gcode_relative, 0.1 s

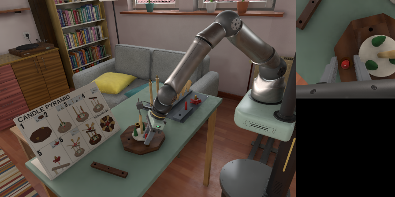R 382 580 59, 30 33 -90, 74 -67 0, 32. Base. Camera -86 1103 642, 56 -67 -48, -79 -61 -7

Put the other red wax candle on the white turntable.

G91 G1 X-3.4 Y-4.2 Z10.2
